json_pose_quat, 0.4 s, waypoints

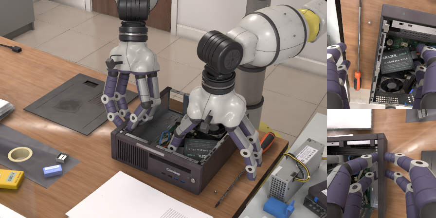R 999 122 81, 30 22 -93, 11 -98 -19, 10, tips 29 -18 234, 29 18 233, -29 21 233, -29 -6 232. L 946 382 48, -7 0 -100, 24 -97 -2, 202, tips 29 115 235, 29 -115 234, -29 -116 235, -29 115 235. Camera 1924 924 930, -67 -50 -55, -61 79 2
{"right": {"position": [0.999, 0.122, 0.081], "rotation": [0.105, -0.981, -0.038, -0.158], "gripper": 0.010, "thumb": [0.029, -0.018, 0.234], "index": [0.029, 0.018, 0.233], "middle": [-0.029, 0.021, 0.233], "ring": [-0.029, -0.006, 0.232]}, "left": {"position": [0.946, 0.382, 0.048], "rotation": [0.004, -0.992, -0.123, 0.036], "gripper": 0.202, "thumb": [0.029, 0.115, 0.235], "index": [0.029, -0.115, 0.234], "middle": [-0.029, -0.116, 0.235], "ring": [-0.029, 0.115, 0.235]}}

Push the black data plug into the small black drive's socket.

{"right": {"position": [0.999, 0.123, 0.084], "rotation": [0.113, -0.980, -0.034, -0.158], "gripper": 0.000, "thumb": [0.029, 0.013, 0.217], "index": [0.029, -0.021, 0.212], "middle": [-0.029, -0.016, 0.214], "ring": [-0.029, 0.020, 0.219]}, "left": {"rotation": [0.006, -0.992, -0.123, 0.037], "gripper": 0.201, "index": [0.029, -0.115, 0.235]}}
